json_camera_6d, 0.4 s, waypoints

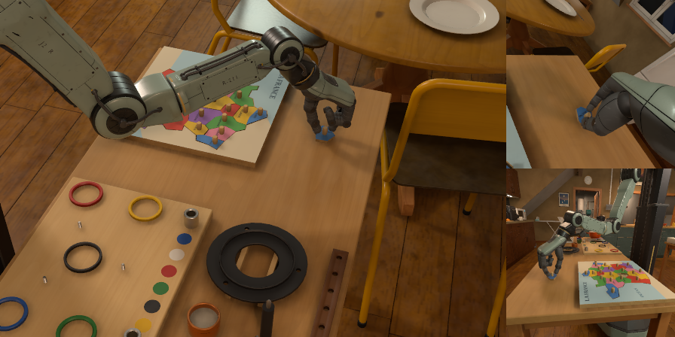R 161 -95 1556, -4 73 68, 97 -13 20, 6, tips 20 37 149, 21 74 151, 8 52 89, -14 48 79. Base. Camera 1019, 4 -73 -68
{"arm": {"position": [0.161, -0.095, 1.556], "rotation": [-0.233, -0.672, 0.703, 0.972, -0.130, 0.197], "gripper": 0.006, "thumb": [0.020, 0.037, 0.149], "index": [0.021, 0.074, 0.151], "middle": [0.008, 0.052, 0.089], "ring": [-0.014, 0.048, 0.079]}, "base": [0.000, 0.000, 0.000]}

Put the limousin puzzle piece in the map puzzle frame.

{"arm": {"position": [0.161, -0.094, 1.557], "rotation": [-0.235, -0.671, 0.703, 0.971, -0.132, 0.198], "gripper": 0.000, "thumb": [0.020, 0.044, 0.149], "index": [0.023, 0.064, 0.151], "middle": [0.008, 0.052, 0.089], "ring": [-0.014, 0.049, 0.079]}, "base": [0.000, 0.000, 0.000]}
